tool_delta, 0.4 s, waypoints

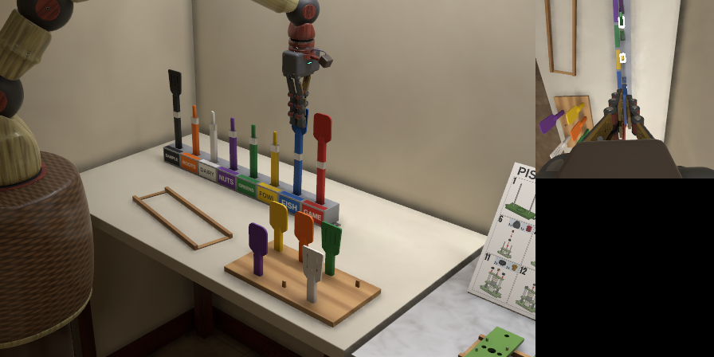R 81 627 1741, -1 100 0, 67 1 74, 3. Base. Camera 889, 0 42 91, 100 0 0

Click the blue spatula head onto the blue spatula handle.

R500498502501500500520 B500500500
